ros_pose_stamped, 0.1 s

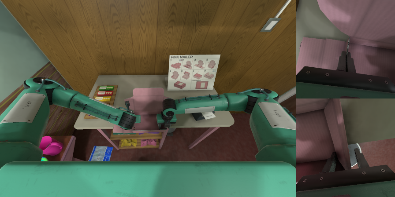R 411 -106 881, -5 1 -100, 4 -100 -1, 49. L 468 102 892, 52 0 -85, 1 -100 0, 2. Base. Head 0 50. Camera 132 1 1507, 64 0 -77, 0 -100 0
right_pose: {position: {x: 0.4110, y: -0.1059, z: 0.8814}, orientation: {x: -0.999, y: -0.020, z: 0.027, w: 0.004}}
right_gripper: {position: 0.0492}
left_pose: {position: {x: 0.4680, y: 0.1020, z: 0.8920}, orientation: {x: -0.963, y: -0.006, z: -0.271, w: 0.001}}
left_gripper: {position: 0.0018}
base: {forward: 0.0000, left: 0.0000, turn_left: 0.000}
head: {pan: 0.001, tilt: 0.871}

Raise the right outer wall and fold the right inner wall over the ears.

right_pose: {position: {x: 0.4105, y: -0.1093, z: 0.8770}, orientation: {x: -0.999, y: -0.020, z: 0.029, w: -0.002}}
right_gripper: {position: 0.0481}
left_pose: {position: {x: 0.4691, y: 0.1029, z: 0.8914}, orientation: {x: -0.962, y: -0.009, z: -0.272, w: 0.003}}
left_gripper: {position: 0.0000}
base: {forward: 0.0001, left: 0.0000, turn_left: 0.000}
